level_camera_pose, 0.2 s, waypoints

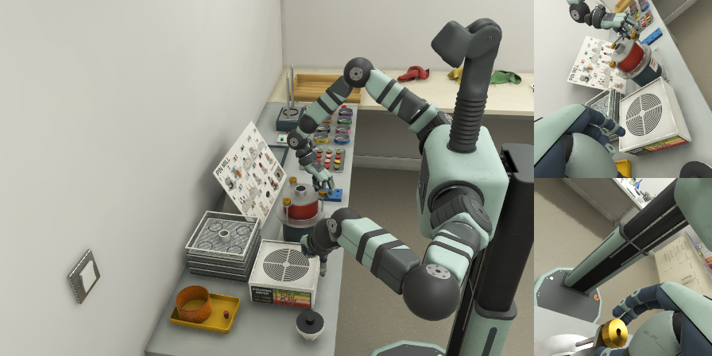R 144 905 1278, 0 100 0, 75 0 -66, 35, tips 13 15 104, 20 63 105, 6 64 106, -9 34 55. L 84 824 851, 0 100 0, 31 0 -95, 41, tips 13 -2 104, 12 -76 106, 5 -37 63, -8 -34 56. Base. Camera 1118, -3 55 84, 100 5 0
R536726569500600500575500434035t500500500i500500500m500500500r500500500 L521706463500600500531500405041t500500500i500500500m500500500r500500500 B500500500

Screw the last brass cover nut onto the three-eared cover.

R536726569500600500575500434023t500505500i500493500m500492500r500500499 L521706462500600500531500405041i500501500r500500499 B500501500
